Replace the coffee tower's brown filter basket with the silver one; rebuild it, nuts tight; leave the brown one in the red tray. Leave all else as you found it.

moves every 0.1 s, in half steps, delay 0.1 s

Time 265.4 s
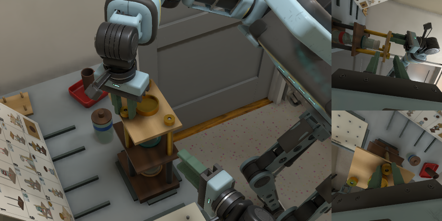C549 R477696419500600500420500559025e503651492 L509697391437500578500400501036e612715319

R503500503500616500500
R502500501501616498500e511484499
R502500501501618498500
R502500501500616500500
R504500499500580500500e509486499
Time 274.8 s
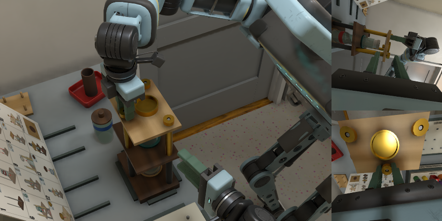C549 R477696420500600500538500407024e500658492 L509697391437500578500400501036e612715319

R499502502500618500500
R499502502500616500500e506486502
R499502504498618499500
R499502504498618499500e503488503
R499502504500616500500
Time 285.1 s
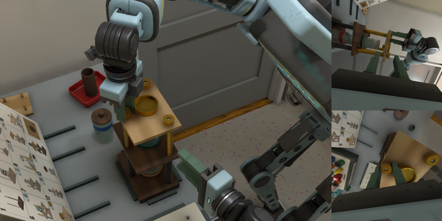C549 R477696420500600500541500591030e506647492 L509697391437500578500400501036e612715319

R496460505497492503540
R480462523495484509540
R461478542492476512540
R446502560490468516538
R435524573491464520500e475534593
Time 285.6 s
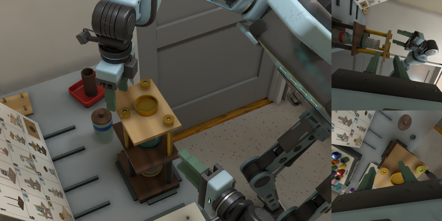C549 R469689428491599493523509597074e505646503 L509697391437500578500400501036e612715319

R436538577492462523500e470556600
R442542577492462523500
R458548579494464523500
R481556580495464526500
R510560577495464526500
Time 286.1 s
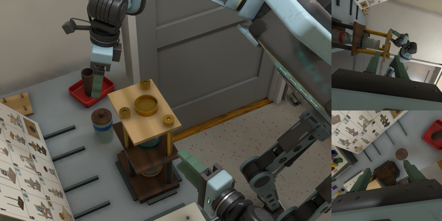C549 R456701450474594480484516597084e501660532 L509697391437500578500400501036e612715319

R530566567497466527500
R536576550499466527500e532544593
R533588534501466528500
R522594522503468528500
R511592512503470528500
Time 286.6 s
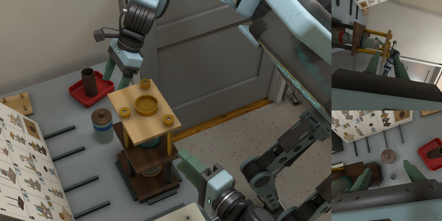C549 R464723463458585468450508586084e508673556 L509697391437500578500400501036e612715319

R503576505502476524500
R499554502503484516500
R500528500501492509500
hold
hold
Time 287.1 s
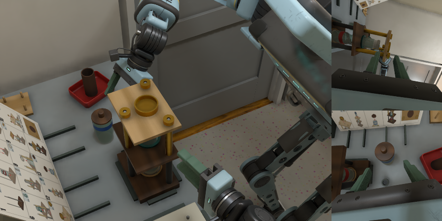C549 R465736464452579462438500578084e510680559 L509697391437500578500400501036e612715319

hold
hold
R489520490e490498486
R475540481e480502472
R468552476e475508468
R468552476
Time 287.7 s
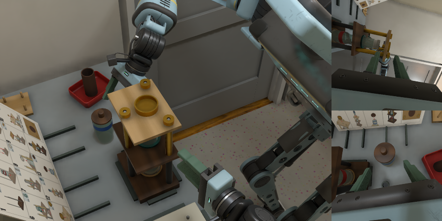C549 R461742461452579462438500579084e506681554 L509697391437500578500400501036e612715319

R472548478
R474544478
R477538482
R480532485
R488518492
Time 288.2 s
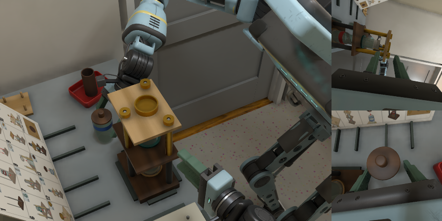C549 R454754455452579462438500579084e501685546 L509697391437500578500400501036e612715319

hold
hold
R500500500500500500464
R500500500
hold
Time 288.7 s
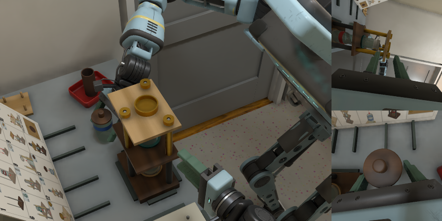C549 R453756454452579462438500579078e501686545 L509697391437500578500400501036e612715319

hold
hold
hold
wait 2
R500474500
R502448501e504472506
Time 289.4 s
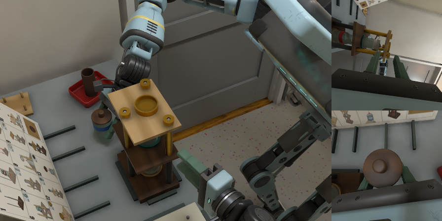C549 R453755454452579462438500579056e501686545 L509697391437500578500400501036e612715319

R503422499
R504406499
R506400500
R507398498e511460510
R510398497e511458506
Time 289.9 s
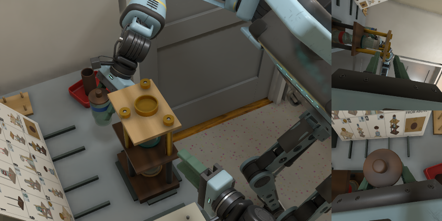C549 R454729454452579462438500579056e504675548 L509697391437500578500400501036e612715319

R513398498e510460501
R515400499e510464501
R518400498e510462497
R521402494e505476497
R526404492e499488491
